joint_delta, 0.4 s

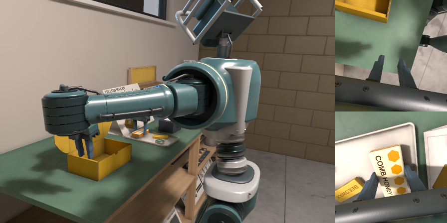R joints 64 40 -68 43 72 -80 -87, 571 -432 31, -1 -2 -100, 100 -4 -1, 55. L joints 86 59 -92 113 93 -78 -38, 415 219 161, -2 -18 -98, -100 1 1, 30. Torso joints 449. Base. Camera -160 870 526, 38 -89 -24, -91 -40 5

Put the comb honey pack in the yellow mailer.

R509581509753508415757490
